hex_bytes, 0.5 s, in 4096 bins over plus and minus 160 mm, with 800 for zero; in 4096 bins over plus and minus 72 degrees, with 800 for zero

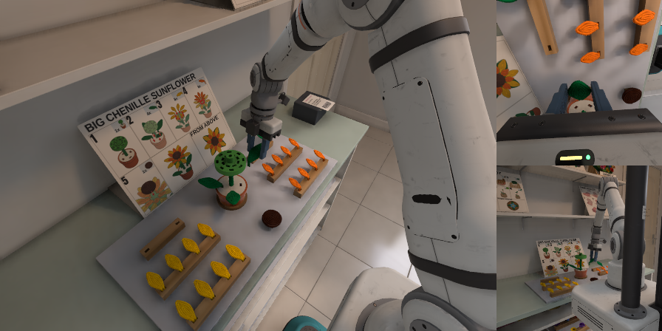R 34 517 573, -8 99 -9, 75 -1 -67, 39. Base. Camera 644, 1 71 70, 100 -2 0

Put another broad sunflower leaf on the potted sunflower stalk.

6EAA8C82087282CBFAFFF800800800
